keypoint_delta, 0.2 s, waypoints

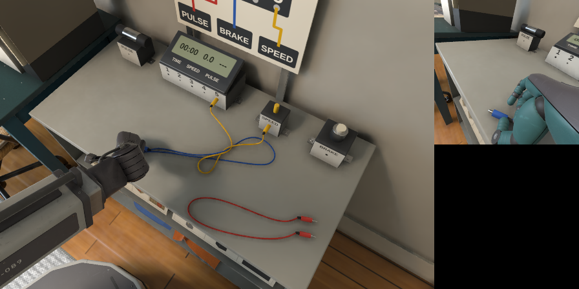R -309 812 442, -42 91 1, 4 0 100, 10, tips 18 27 104, 18 68 105, 6 36 87, -9 31 78, -18 32 70. Base. Camera 827, -3 86 50, 100 3 0

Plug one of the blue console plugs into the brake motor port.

R493512499500499497501500506t500499500i500500500m500500499r500500499l501501500 B500500500
